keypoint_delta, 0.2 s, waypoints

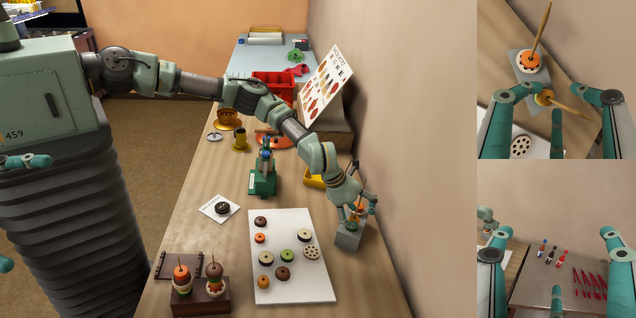R -302 259 276, 98 7 -18, -19 14 -97, 142, tips 0 -82 147, 71 41 147, -71 41 147. L 337 639 631, 57 82 -2, 79 -55 -25, 51, tips 0 33 146, 29 -16 146, -29 -16 146. Base. Camera 764, -1 57 82, 100 2 0

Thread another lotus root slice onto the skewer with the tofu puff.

R500500500500500500500500500 L499446498507495498493504503t500506500i504497500m494497500 B500500500
